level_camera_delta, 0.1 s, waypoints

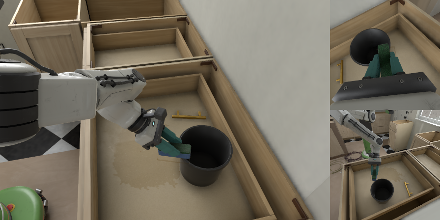R 41 577 399, 73 67 -13, -17 -1 -99, 30. Camera 779, 1 73 69, 100 -2 0

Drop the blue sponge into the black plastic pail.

R580510540501501506491
